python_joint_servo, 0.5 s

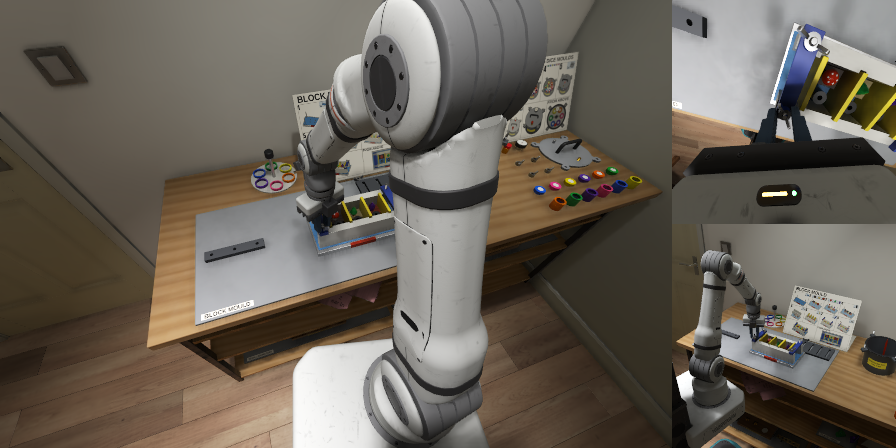R joints -19 16 123 0 41 -17, 455 133 118, 0 0 -100, 58 -81 0, 20. Torso joints 452. Base. Camera -1 142 678, 63 -6 -77, -10 -99 0
arm.servo_j([-0.324, 0.278, 2.150, 0.002, 0.712, -0.299])
arm.gripper.move(0.020)
torso.move(0.452)
base.move(0.000, 0.000, 0.000)

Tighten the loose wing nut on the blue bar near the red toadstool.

arm.servo_j([-0.327, 0.278, 2.150, 0.001, 0.712, -0.035])
arm.gripper.move(0.000)
